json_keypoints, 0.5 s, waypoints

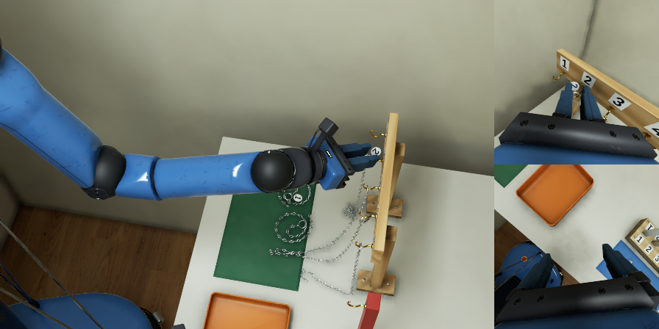R 463 4 100, 31 24 -92, 88 -44 18, 94. L 658 495 253, 62 67 -41, 73 -68 0, 19. Camera 758 -260 1422, -22 48 -85, 93 38 -3
{"right": {"points": [426.6, -24.4, 210.4, 413.2, 29.2, 89.6, 513.7, -20.5, 110.2]}, "left": {"points": [583.6, 414.6, 301.9, 672.3, 481.8, 253.0, 643.8, 508.4, 253.1]}}

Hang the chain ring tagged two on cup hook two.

{"right": {"points": [426.8, -24.2, 210.3, 413.4, 29.4, 89.5, 513.9, -20.3, 110.1]}, "left": {"points": [584.6, 415.3, 300.6, 678.5, 476.8, 250.2, 639.0, 513.6, 250.4]}}
